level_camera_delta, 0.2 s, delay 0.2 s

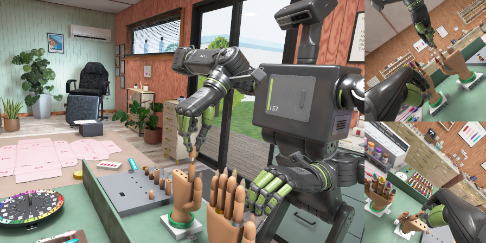R 35 169 525, -3 100 -3, -84 -5 -55, 0, tips 15 37 124, 17 57 125, 7 45 63, -10 43 56, -22 42 51. L 173 278 465, -63 75 -20, 71 66 24, 8, tips 15 -36 124, 21 -58 125, 4 -58 125, -12 -58 122, -28 -60 109. Camera 1218, 1 21 98, 100 -6 0

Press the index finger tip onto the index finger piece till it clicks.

R500502500500500500500t501510497i501490497m500500500r500500500l500500500 L500500500500500500499t500500500i500500500m500500501
